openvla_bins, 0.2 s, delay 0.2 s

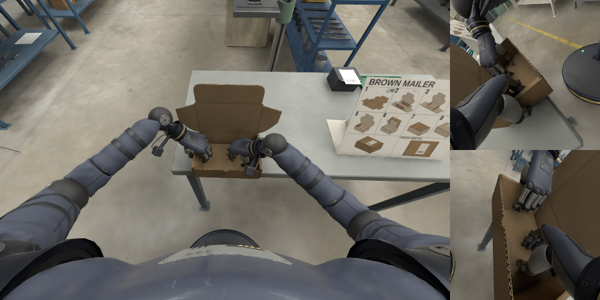R 50 45 702, 0 52 85, -80 -51 31, 30, tips 15 24 124, 21 69 126, 4 69 125, -12 70 122, -27 72 109. L -107 34 696, -4 52 85, -99 -16 5, 22, tips 16 -32 123, 21 -70 125, 4 -69 125, -12 -66 121, -27 -67 109. Base. Head 0 59. Camera 1440, 0 -52 -85

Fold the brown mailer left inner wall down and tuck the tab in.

128 128 128 128 128 128 81 128 128 128 128 128 127 128 128 128 128 128 128 128 128 128 128 127 127 128 128 128 19 128 127 127 128 129 127 128 129 127 128 129 128 128 128 128 128 128 128 128 128
